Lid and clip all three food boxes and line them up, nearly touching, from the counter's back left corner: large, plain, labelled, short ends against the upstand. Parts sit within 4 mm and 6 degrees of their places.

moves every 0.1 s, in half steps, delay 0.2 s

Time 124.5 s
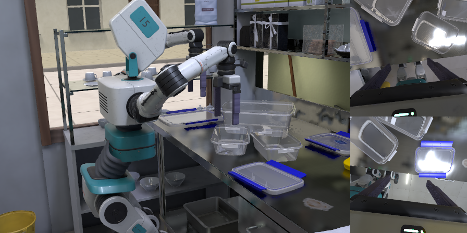C514 R548596611500600500538500408128e498549559 L525588702500600500538500408128e476534758

hold
R500496500 L500496500
R500484500e500484500 L500484500e500484500
R500468500e500468500 L500468500e500466500
R500456500e500456500 L500456500e500458500
R500448500e499452504 L500448500e499456497
R500452500e499456502 L500452500e499458497
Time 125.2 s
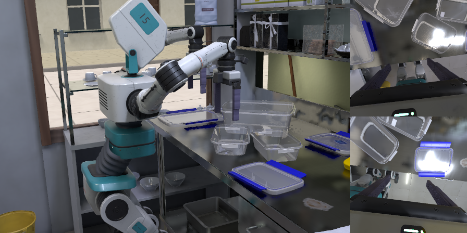C514 R548591611500600500538500408128e498545559 L525583702500600500538500408128e476530758

R500458500e500460500 L500458500e500460500
R500462500e500460500 L500462500e502460501
R500460500e500458500 L500460500e500458500
R500458500e500458500 L500458500e500458500
R500458500e500458500 L500458500e500458500
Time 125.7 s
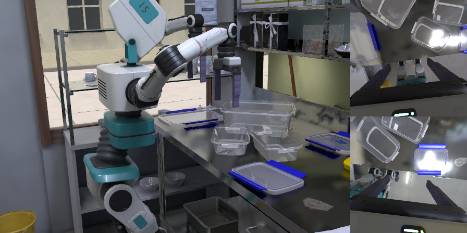C514 R549579611500600500538500408128e498533559 L525571702500600500538500408128e476519758

R500464500e501462498 L500464500e501460503
R500474500e501468496 L500474500e501462504
R500488500 L500488500
hold
hold
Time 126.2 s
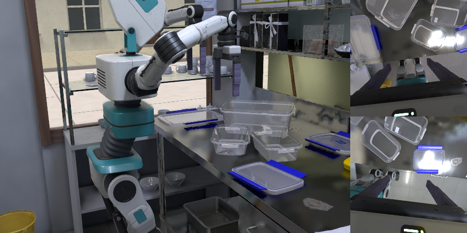C514 R548570611500600500538500408128e498522559 L525561702500600500538500408128e476508758

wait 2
L500498500
R499500502
R499500504502504501500
R496500507506508502500
R492502512509512505500e495500496
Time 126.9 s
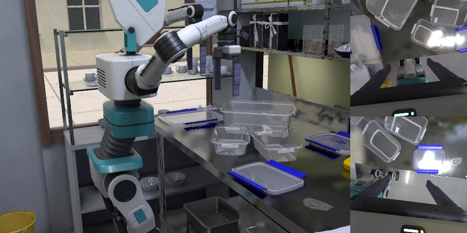C514 R548570611500600500538500408128e498522559 L525561702500600500538500408128e476507758

R488504517511516506500e492496498
R486504523513520506500e491498497
R485502527515524507500e489500496
R484502530518530510500e489502494
R480500536520534515500e487502494
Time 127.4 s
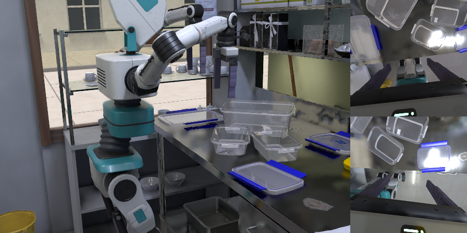C514 R546570615497600509526509404128e497522558 L525561702500600500538500408128e476507758

R478498541523538518500e485504493
R479494544525542521500e482504492
R480488548528548524500e480506489
R481482551530552529500e480506489
R483476553531554533500e480508489
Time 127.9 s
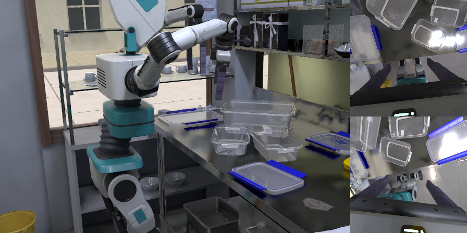C514 R541570625489595530490529405128e493522556 L525561702500600500538500408128e476507758

R486468554533558540500e478510489
R491460554535560547500e477510488
R498450550536562552500e477512488
R508442547538564559500
R514434540541562566500
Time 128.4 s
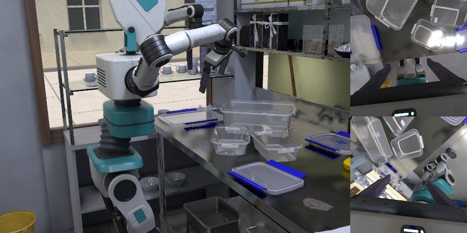C514 R537563640485576564433540437128e487524553 L525561702500600500538500408128e476507758

R524428531545562574500e473524485
R536424520547560581500e475526486
R546420509551556588500e477526486
R558418496555554594500e475528486
R567416482564550601500e475534486
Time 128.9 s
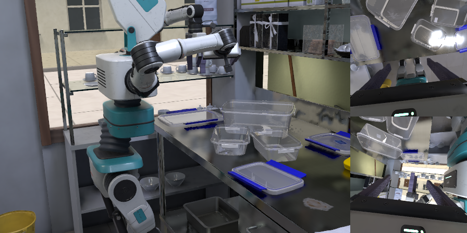C514 R542544650496536593400493498128e480529550 L525561702500600500538500408128e476507758

R578420469574542608500e480544483
R584432462583534614500e490550484
R585456467585526614500e499556485
R578488481580518610500e511562487
R563522508570508607500e526558492
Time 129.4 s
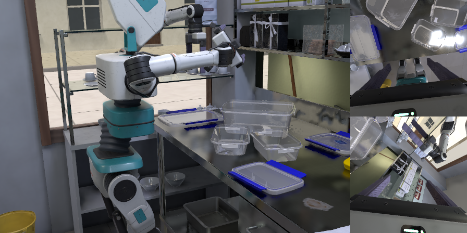C514 R561523644529484594455410499128e475539546 L525561702500600500538500408128e476507758

R543552537558498605500e535554495
R519580563543492605500e542550499
R497600579528488600500e549542504
R479614582515486595500e551532506
R467618574505488592500e552524509
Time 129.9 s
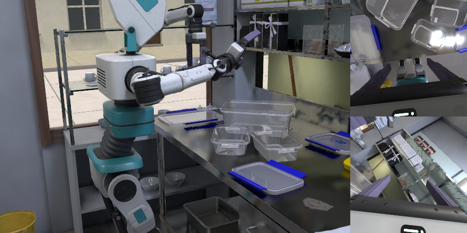C514 R576531649559478578547431445128e482554544 L525561702500600500538500408128e476507758

R460618563495490587500e553512511
R460618546486494582500e554508514
R466612527481500576500e551502517
R470602507478506568500e549496518
R474592489473510563500
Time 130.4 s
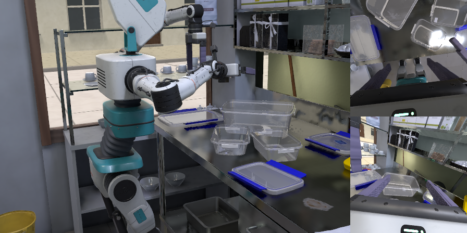C514 R567563667551524582586494449128e496559547 L525561702500600500538500408128e476507758

R476582475471514558500
R480572466468516553500e541488522
R478560457466518546500e536476520 Le499496502
R476550450465520541500e527470519
R474544437461524542500e527464519
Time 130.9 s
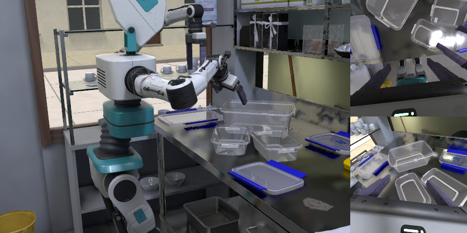C514 R560587664532567567572528437128e507558552 L525561702500600500538500408128e476507758

R474534431460526537500
R479520436465522529500
R480512441467520525500
R480506445470520522500e514466515
R483500448472518516500
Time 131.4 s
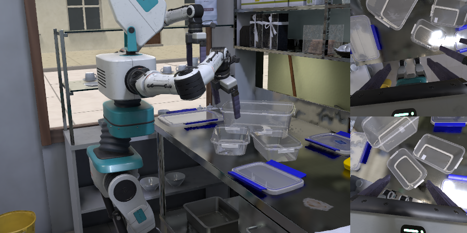C514 R554597648516591537548526416128e513551556 L525561702500600500538500408128e476507758

R485494451475516513500
R485494455477516511500
R487492462480514510500e505476510
R490492467482510509500
R492492474487508506500
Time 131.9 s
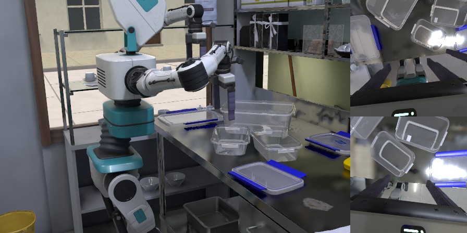C514 R549596634505599512529510405128e516545559 L525561702500600500538500408128e476507758

R494494481491506503500
R497496489493504502500
R499498496
hold
hold
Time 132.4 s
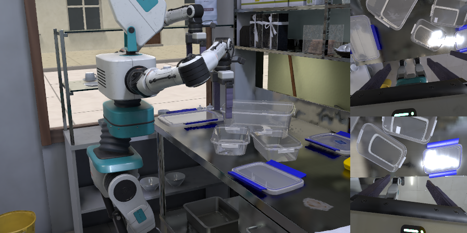C514 R547594628500600500522500402128e517541561 L525561702500600500538500408128e476507758

R496510520498486499463 L493530521500510500500
R495520540496472499460 L486560542500520500500
R496522551496466499460 L483574551500522500500
R494522551496464499460e527468538 L484572549500522500500
R493522548497464497460 L482570547500524500500
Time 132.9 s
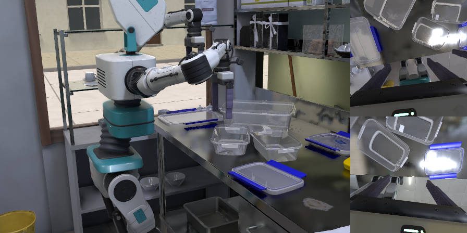C514 R546597632500600498532498405128e520539564 L523568706500600500531500405128e475510764

R495522549497466497460 L482570549500524500500
R496522549497466497475 L484572549500522500500e484534547
R496522549497466497500 L484572549500522500500e483534545
R495522547497466497500 L484570547500522500500e483538545
R496522549497466497500 L485566546500520500500e483538539
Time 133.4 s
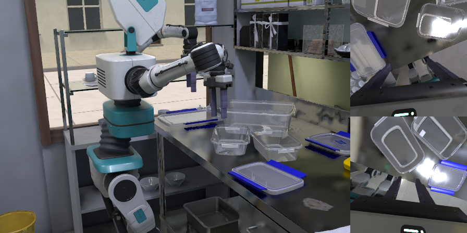C514 R545603646504600495561493421050e528532576 L519588720501600500510500401128e472520779

R496522549499466496500 L491540528502514501500
R496522549499466496500 L495512509
R495522547499466496500
R496522549499466496500
R496522551499466496500
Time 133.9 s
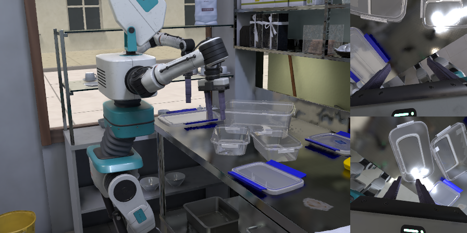C514 R544609659509599493583489445050e535529589 L516601729501600500495500400128e469527787

R496522551499466496500e515494551
R495522549499466496500
R496520545499468496500
R499512529501480498500
R501504511
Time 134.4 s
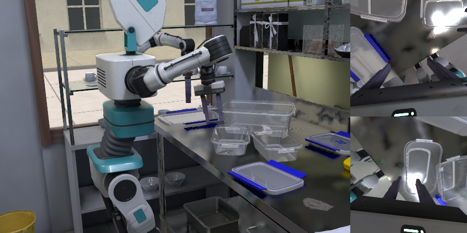C514 R543615673515599496595484474050e540528603 L516600729500600501495501400128e469526787

hold
R498500499501500498500
hold
hold
R496526501500500500492
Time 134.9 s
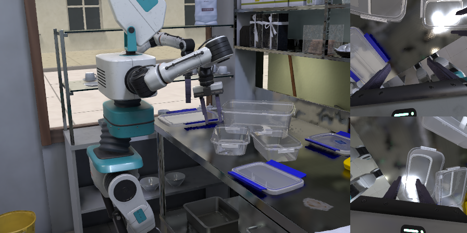C514 R543617676517599497597483483050e541529607 L516600729500600501495501400128e469527787

R491552501499500502486
R496558501
R503550499500502500480
R507546498
R507542498e506514506
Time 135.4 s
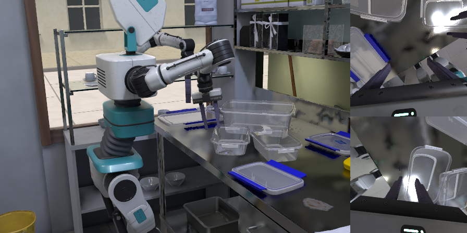C514 R542625677516599497597484483036e543533609 L516601729500600501495501400128e469527787

R504526499
hold
hold
R500500500500500500470
R500500500
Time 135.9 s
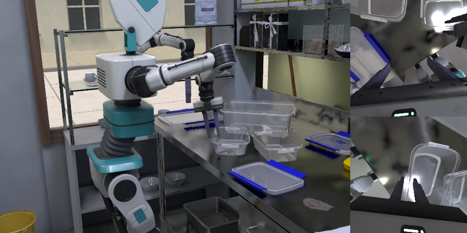C514 R543634676516599497597483482030e545536611 L516600729500600501495501400128e469527787

hold
hold
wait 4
R500496500
R500478500
R500462500
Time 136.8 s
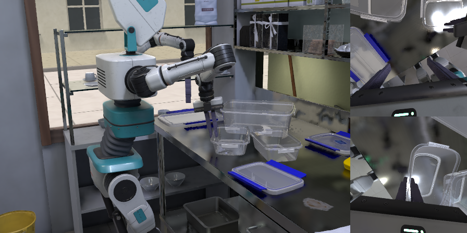C514 R543634676516599497597483482012e545536611 L516600729500600501495501400128e469527787

R500470500 L500500500
R500488500
hold
hold
R502454501
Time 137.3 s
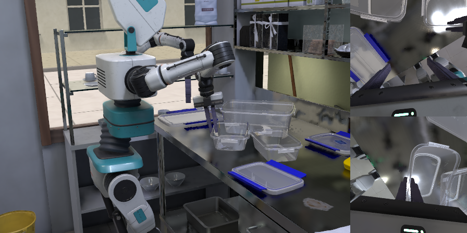C514 R543628676516599497597484482012e544534609 L516601729500600501495501400128e469527787

R505412497501498498500
R517406480501496498500e475462456
R532428460498494499500e476476439
R550454438498490499500e476500425
R561476423498488499500e478520415
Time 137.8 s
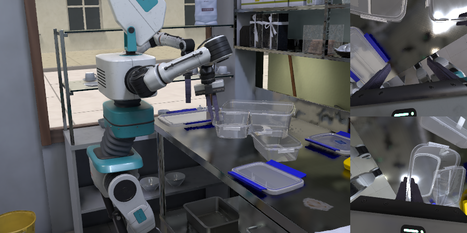C514 R545612673517599498597483484012e540528604 L516601729500600500495500400128e469527787

R567490417500488500500e475530416
R569496417499486497500e472530424
R569500417499486497500e471532434
R570500416499486497500e469530439
R570500416499486497500
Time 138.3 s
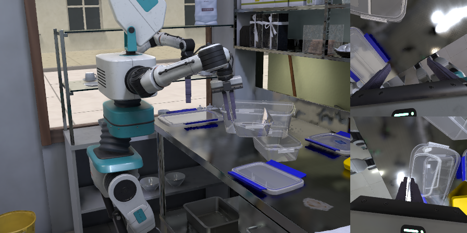C514 R562607652516599500599484496012e533533582 L516601729500600500495500400128e469527787

R569498417499488497500
R567498417498488499500
R569498417498486499500
R569500417499486497500
R569500417499486497500e491508489
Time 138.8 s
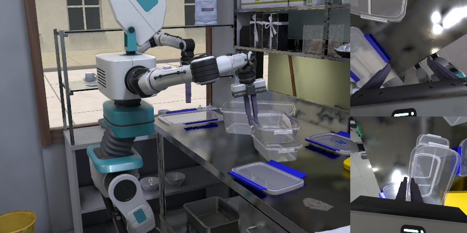C514 R581607629516599502598484509012e526542568 L516601729500600500495500400128e469527787

R571498418499486497500e494502494
R571498420499488497500e500502500
R571500420499488497500
R571500420499486497500
R571500418499486497500
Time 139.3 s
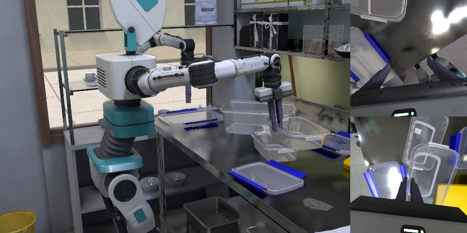C514 R599607607515599504596484522012e524545566 L516601729500600501495501400128e469527787

R570504422499486497500
R562526434497488495500
R550552449497492495500
R535578463499494497500e527526528
R525592476e524530525
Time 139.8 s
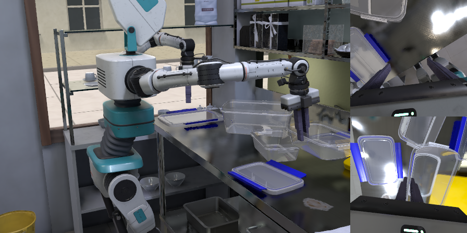C514 R617612586515599506593484533012e531546573 L516601729501600501495501400128e469526787

R517588487499498497500
R511572493499498497528
R504540499
R502512501
hold
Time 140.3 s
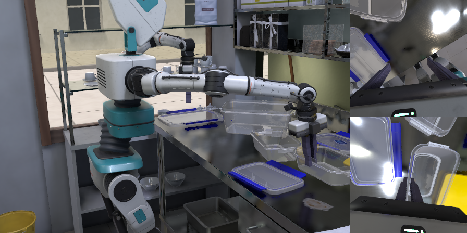C514 R621633581515599506592484536012e537555579 L516601729500600501495501400128e469527787

hold
hold
hold
hold
R500462500
R496428507500500500505
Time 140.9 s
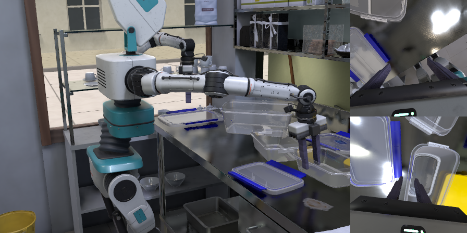C514 R622633581516599506592483536040e537556579 L516601729500600501495501400128e469527787

R479438537500504500500
R464470570500508500509
R457488585499510502500e478478476
R454490588501510503500e484482484
R454490590502510501500e490486491
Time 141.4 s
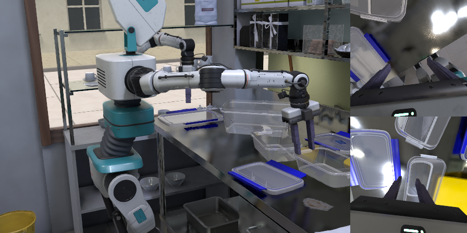C514 R617622591517598505593483533049e532550574 L516601729500600501495501400128e469527787

R454490588502510501500e495490496
R454490588501510503500e504486508
R454490588501510503500e506484513
R456490589500508500500
R454492588500508500500
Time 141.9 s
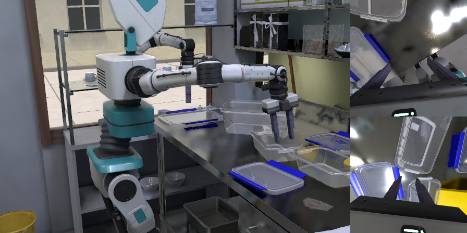C514 R604619615517599504596483523049e530546572 L516600729500600501495501400128e469527787

R454492588501510503500
R454492588501510503500e520480536
R456492589502510501500e520476540
R458492583502508501500e519478540
R473496550502506501500
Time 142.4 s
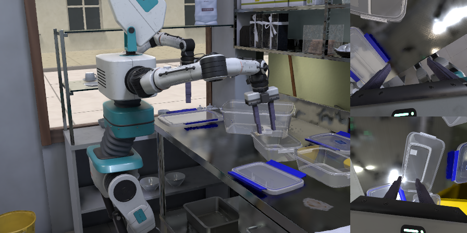C514 R592617639517599502597483515049e534542579 L516600729500600501495501400128e469527787

R490500518
hold
hold
R494526498499498502494
R490552499499498502487
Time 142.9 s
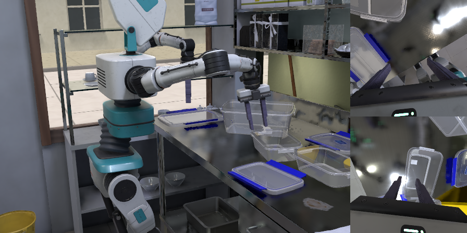C514 R588616648517599502598483511049e537539584 L516601729500600501495501400128e469527787

R494558498
R502550501500500500481
R508546501
R508542501
R504526501
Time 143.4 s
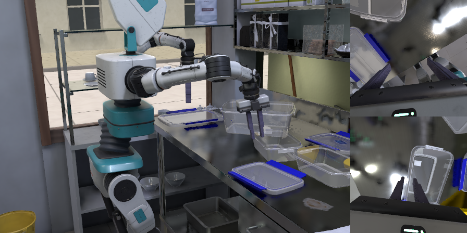C514 R587628648516599501598484512030e538543585 L516601729500600501495501400128e469527787

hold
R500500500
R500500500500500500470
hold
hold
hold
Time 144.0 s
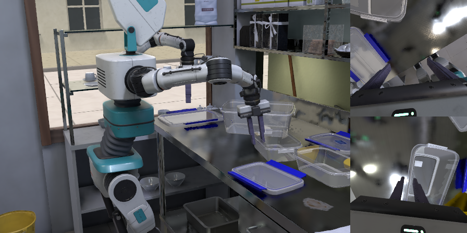C514 R588633648516599502598484512030e539545586 L516601729500600501495501400128e469527787

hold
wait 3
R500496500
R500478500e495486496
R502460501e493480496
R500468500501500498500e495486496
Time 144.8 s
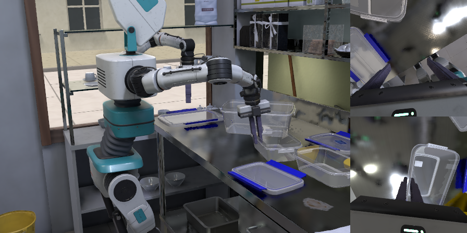C514 R587632648516599501598484512012e539545586 L516601729500600501495501400128e469527787

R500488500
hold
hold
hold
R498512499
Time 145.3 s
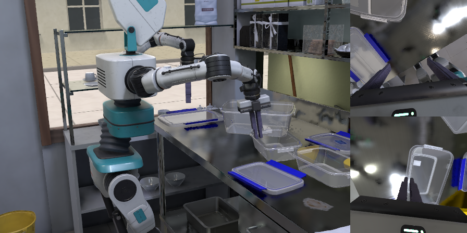C514 R588627648517599502598483511002e538542585 L516601729500600501495501400128e469526787

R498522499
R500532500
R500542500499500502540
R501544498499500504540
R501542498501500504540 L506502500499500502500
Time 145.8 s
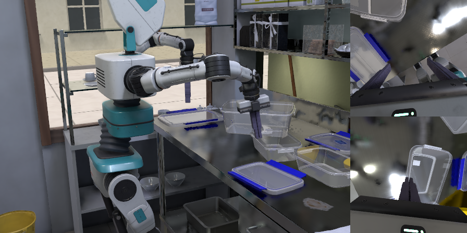C514 R588627649518598502598482511002e538543585 L515600729501600501495501400128e469526787

R501536496501500504540
R502492501500500500500 L500500500
R499478502501500498466 L497500501501500498500
hold
hold
